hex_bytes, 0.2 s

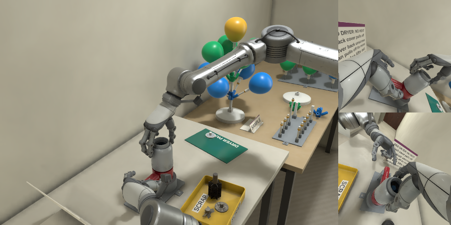R -49 564 833, 0 100 0, -78 0 -63, 82, tips 11 2 134, 25 100 136, 7 100 136, -11 43 71. L -88 583 705, 27 34 90, 96 0 -29, 55, tips 11 -2 134, 16 -100 135, 6 -47 80, -11 -44 71. Base. Camera 735, -2 46 89, 100 4 0

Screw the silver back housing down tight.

7F57EB80581480F32135080080080080080080080080080080080080080080080080080080077E800800800800800800800800800800800800800800800
